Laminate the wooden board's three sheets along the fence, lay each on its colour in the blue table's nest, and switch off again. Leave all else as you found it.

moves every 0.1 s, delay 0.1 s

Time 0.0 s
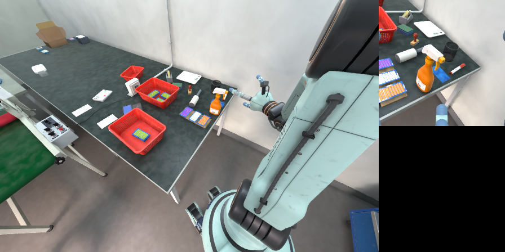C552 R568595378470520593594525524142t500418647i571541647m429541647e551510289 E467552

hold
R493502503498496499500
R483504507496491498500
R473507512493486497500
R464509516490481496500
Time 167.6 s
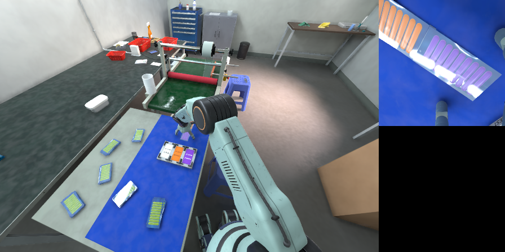C550 R494683391509594532473533410142t500386625i565536650m434538649e518564316 E493550

Ri500501500
hold
hold
hold
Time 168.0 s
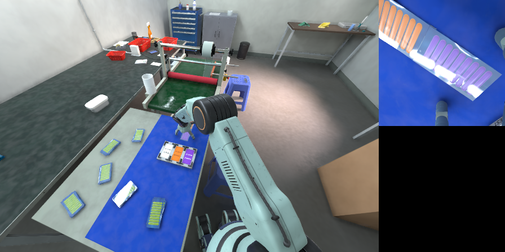C550 R494683391509594532473533410142t500386625i565536650m434538649e518564316 E493550

hold
hold
hold
hold
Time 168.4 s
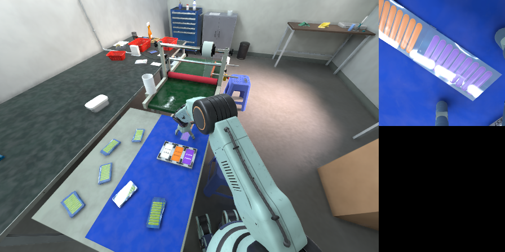C550 R494683391509594532473533410142t500386625i565536650m434538649e518564316 E493550

hold
hold
hold
hold
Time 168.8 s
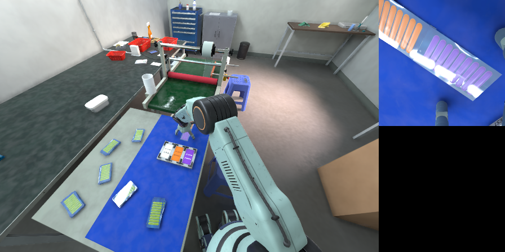C550 R494683391509594532473533410142t500386625i565536650m434538649e518564316 E493550

hold
hold
hold
hold
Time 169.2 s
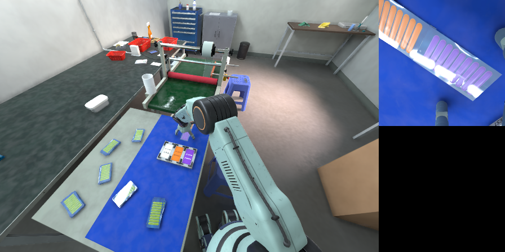C550 R494683391509594532473533410142t500386625i565536650m434538649e518564316 E493550

hold
hold
hold
hold
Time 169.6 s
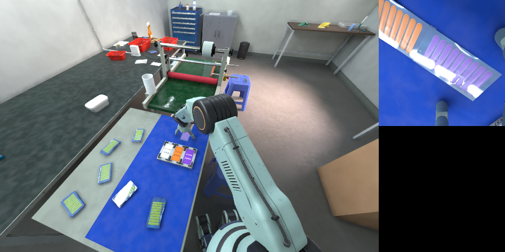C550 R494683391509594532473533410142t500386625i565536650m434538649e518564316 E493550

hold
hold
hold
hold
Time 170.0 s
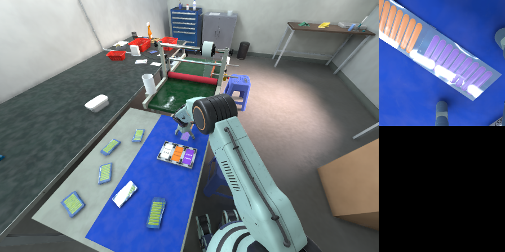C550 R494683391509594532473533410142t500386625i565536650m434538649e518564316 E493550

hold
hold
hold
hold
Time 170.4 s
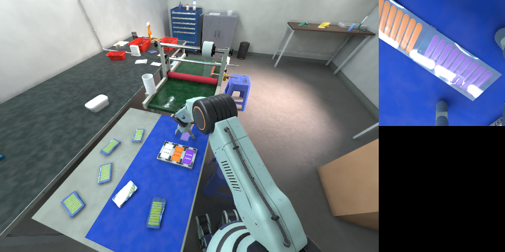C550 R494683391509594532473533410142t500386625i565536650m434538649e518564316 E493550

hold
hold
hold
hold
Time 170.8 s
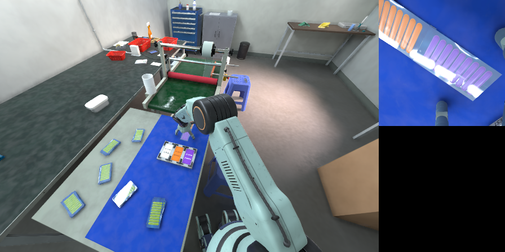C550 R494683391509594532473533410142t500386625i565536650m434538649e518564316 E493550

R499497496
R497488491
R496481488
R496482486
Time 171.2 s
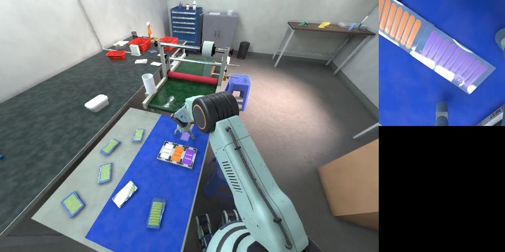C550 R494681389510594532473533410142t500386625i565537650m433539649e518561314 E493550

R498490491
hold
hold
R500500500
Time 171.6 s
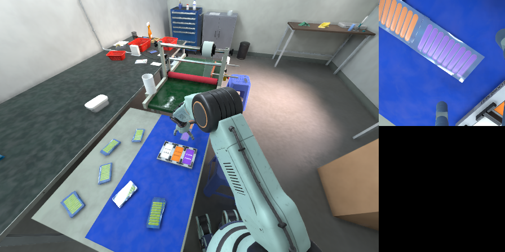C550 R492676385510594532473534410142t500386625i565537650m433539649e518556311 E493550

hold
hold
hold
R502506505
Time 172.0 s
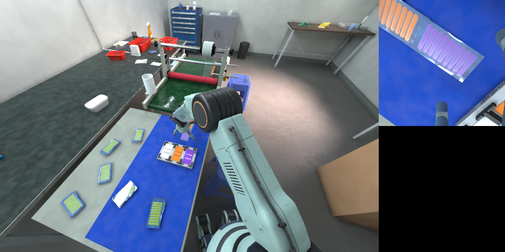C550 R492676385510594532473534410142t500386625i565537650m433539649e518556311 E493550

R503511509
R503510508
R502505505
R499495496501500500500
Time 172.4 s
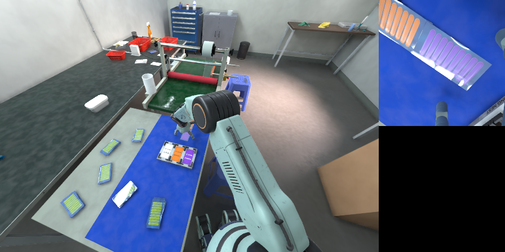C550 R493679388510594532473534410142t500386625i565537650m433539649e518559313 E493550

R497488489
R497490491
hold
hold
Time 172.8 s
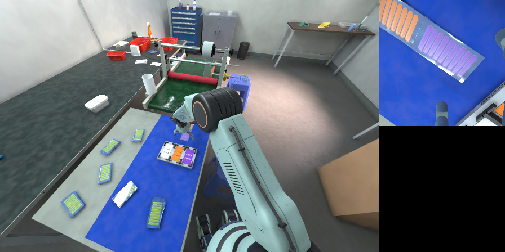C550 R493676385510594533473535410142t500386625i565537650m433539649e518556312 E493550

hold
hold
hold
hold
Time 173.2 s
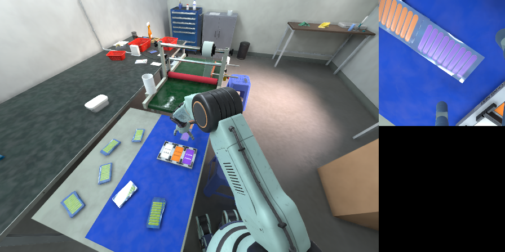C550 R493676385510594533473534410142t500386625i565537650m433539649e518556311 E493550

hold
hold
hold
hold
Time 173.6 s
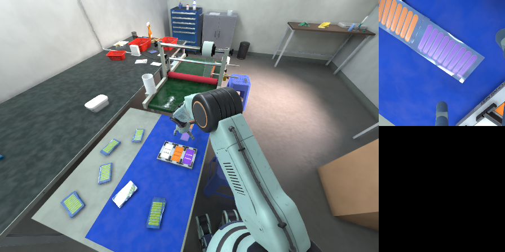C550 R493676385510594533473534410142t500386625i565537650m433539649e518556311 E493550

hold
hold
hold
hold
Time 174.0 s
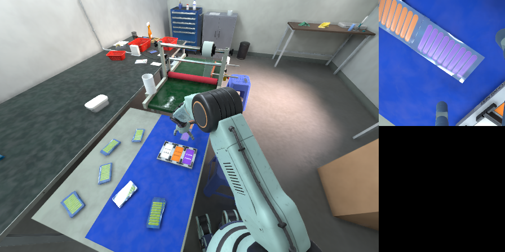C550 R493676385510594533473534410142t500386625i565537650m433539649e518556311 E493550

hold
hold
hold
hold
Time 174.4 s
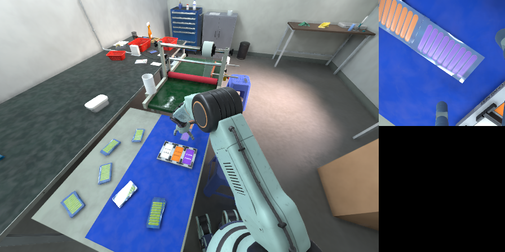C550 R493676385510594533473534410142t500386625i565537650m433539649e518556311 E493550

hold
hold
R502502506t500502501
R504504512
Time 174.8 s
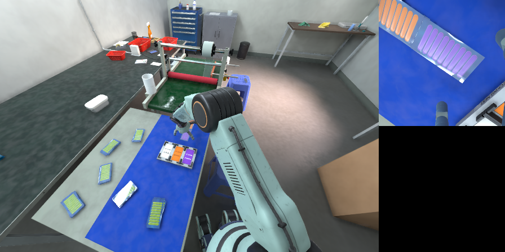C550 R493676386510594533473534410142t500386625i565537650m433539649e518556311 E493550

R503503509
hold
hold
R500500500
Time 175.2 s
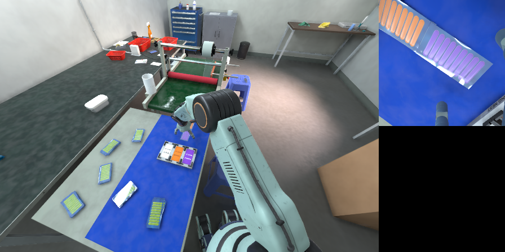C550 R494677388510594533473534410142t500388626i565537650m433539649e518558313 E493550

hold
hold
hold
hold
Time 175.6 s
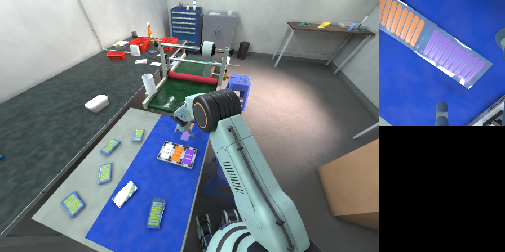C550 R494677389510594533473534410142t500388626i565537650m433539649e518558313 E493550

Ri499500499m498501498
Ri492496501m507496501
Ri492495501m508495502
Ri490494501m510494502
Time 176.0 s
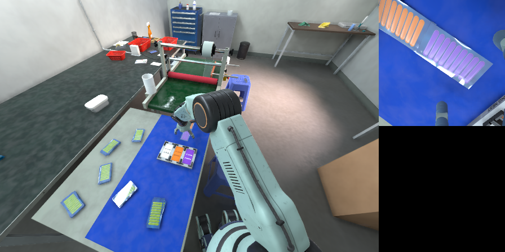C550 R494677389510594533473534410142t500388626i561535650m436537649e518558313 E493550

Ri492495500m509495501
Ri492496499m507496500
Ri493496499m507496500
Ri493496498m507496499
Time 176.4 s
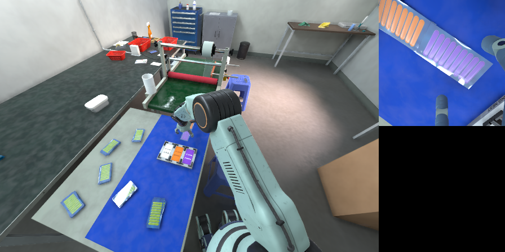C550 R494677389510594533473534410139t500388626i550529650m446531651e518558313 E493550

Ri493496498m507496499
Ri493496498m506496498
Ri494497498m506496498
Rm506496498
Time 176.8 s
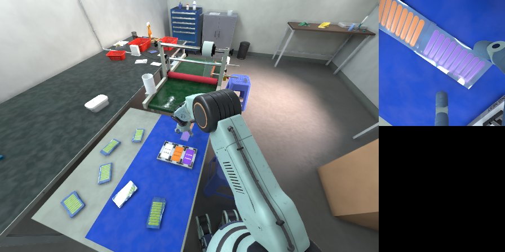C550 R494677389510594533473534410127t500388626i543525648m454527649e518558313 E493550

Rm505497498
hold
Rm502499499
hold
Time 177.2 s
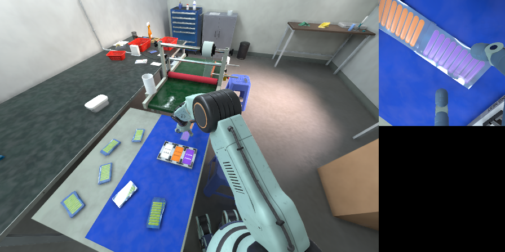C550 R494677389510594533473534410119t500388626i539523647m460523647e518558313 E493550

hold
hold
hold
hold
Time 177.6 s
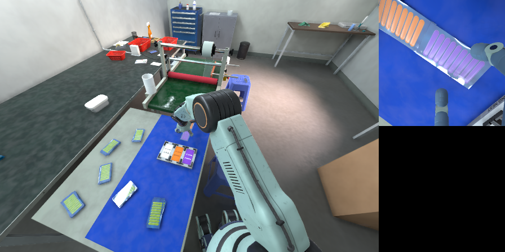C550 R494677389510594533473534410119t500388626i539523647m461522647e518558313 E493550

hold
hold
hold
R500501500
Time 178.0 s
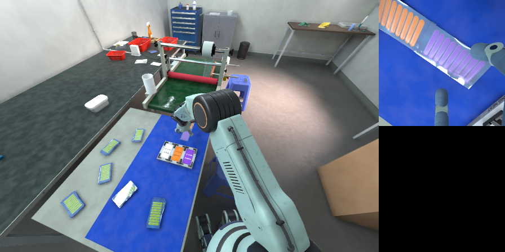C550 R494677389510594533473534410119t500388626i539523647m461522647e518558313 E493550

R500502502
R501504503
R501505503
R501505503
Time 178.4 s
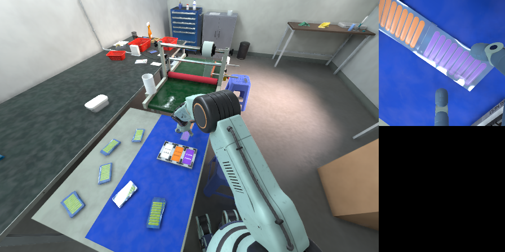C550 R494678389510594533473534410119t500388626i539523647m461522647e518559313 E493550

R500504503
R500504503
R501505503
R501505503
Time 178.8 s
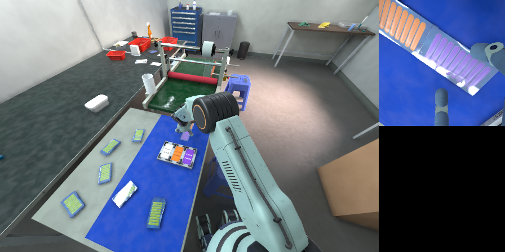C550 R494680391510594533473534410119t500388626i539523647m461522647e518561314 E493550

R500505502
R500504501
R500504500
R500504500
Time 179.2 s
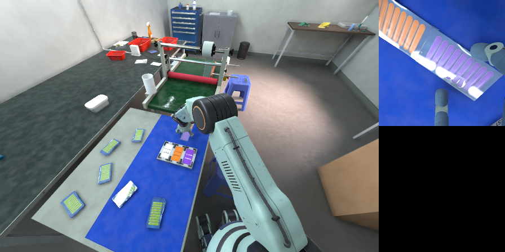C550 R494682391510594533473534410119t500388626i539523647m461522647e518563315 E493550

R500504500
R500503500
R500503500
R500504500
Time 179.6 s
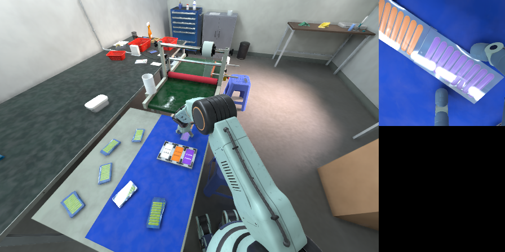C550 R494684391510594533473534410119t500388626i539523647m461522647e518565316 E493550

R500504500
R500500500
hold
Rm500502500
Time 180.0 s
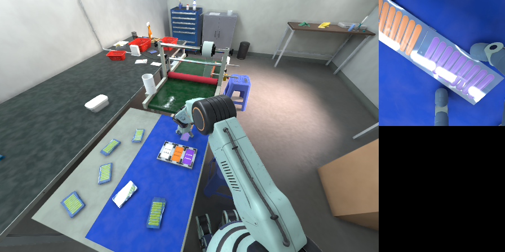C550 R494684391510594533473534410119t500388626i539523646m461522646e518565316 E493550

hold
Rm500502501
hold
Rm499501501
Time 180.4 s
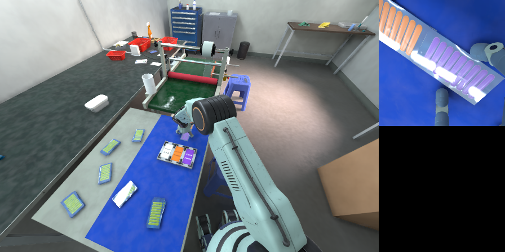C550 R494684391510594533473534410119t500388626i539523646m461523647e518565316 E493550

hold
hold
Rm498501500
hold
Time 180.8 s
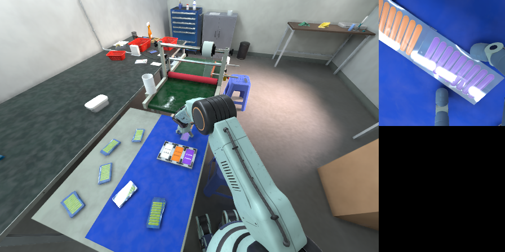C550 R494684391510594533473534410119t500388626i539523646m461523647e518565316 E493550

R499501500
R499502500m498501499
hold
R500501500m497502499
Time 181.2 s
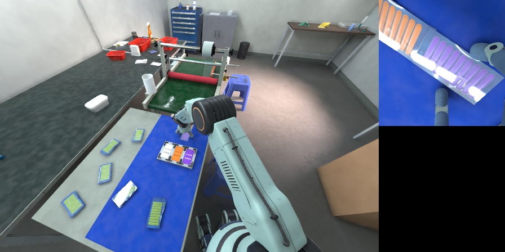C550 R494684391510594533473534410118t500388626i539523646m461522646e518565316 E493550

Ri501500500m497502500
Ri501500501m498502501
Ri502500501m500501502
Rm501501503
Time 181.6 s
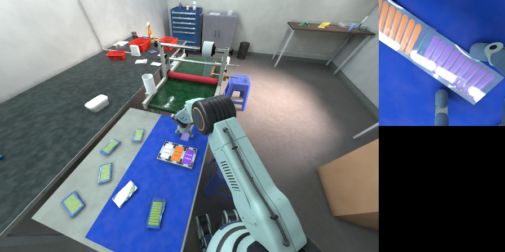C550 R494684391510594533473534410119t500388626i539522647m460523646e518565316 E493550

Rm502501503
Rm502500502
Ri499500500m502500501
Rm502500499
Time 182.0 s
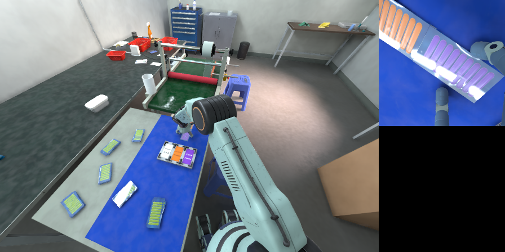C550 R494684391509594533473534410119t500388626i540522647m461523648e518565316 E493550

Ri499500499m501500498
Rm500501496
hold
Ri500501500m499501498
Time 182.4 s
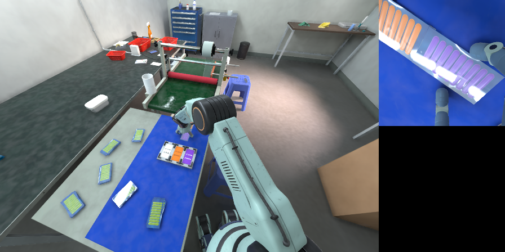C550 R494684391510594533472534410118t500388626i539522646m462522645e518565316 E493550

Ri497499500m510494501
Ri487493500m510493502
Rm509494502
Ri489494500
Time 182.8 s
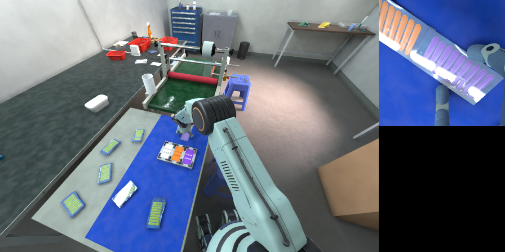C550 R494685391510594533473534410108t500388626i533519646m469518646e518565316 E493550

Ri493496500m505497500
Rm507497500
Rm509497499
Rm510498498
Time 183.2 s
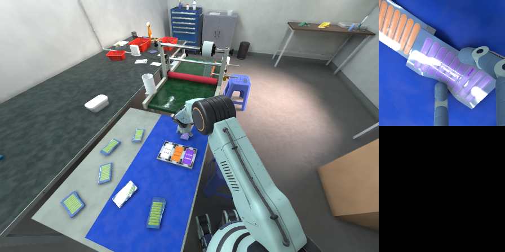C550 R494685391510594533473534410101t500388626i527515647m472515647e518565316 E493550

hold
Rm506501497
hold
hold
